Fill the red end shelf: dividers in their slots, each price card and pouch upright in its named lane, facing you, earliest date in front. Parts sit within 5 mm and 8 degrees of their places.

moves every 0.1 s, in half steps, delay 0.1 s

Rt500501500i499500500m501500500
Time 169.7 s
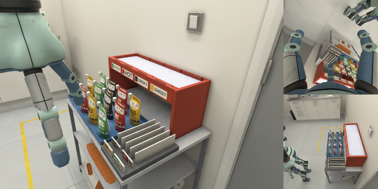C527 R464542304500600500436500577142t500418647i571541647m429541647e386443319

R504508500500504500500t500512500i490494500m510494500
R508522503500510500500
R512534505500518500500t500511500i491495500m509495500
R516542506500526500500t500507499i491495499m509495499
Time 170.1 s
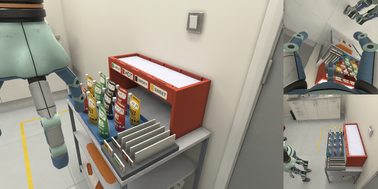C527 R465545304500600500441500581126t500429647i562535647m438535647e388443319

R516546506500532500500t500506500i491495500m509495500
R518546506500532500500t500505500i491495500m509495500
R516542506500526500500t500506500i490494500m510494500
R512534505500518500500t500507500i490494500m510494500
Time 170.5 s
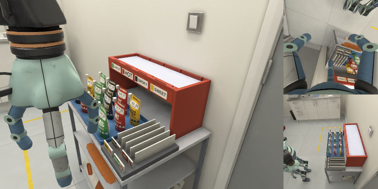C527 R469555305499600500460500592106t500436647i552530647m448530647e395446318

R508522503500510498500t500508500i490494500m510494500
R502508500500504498500t500508500i490494500m510494500
Rt500508500i490494500m510494500
Rt500508500i490494500m510494500
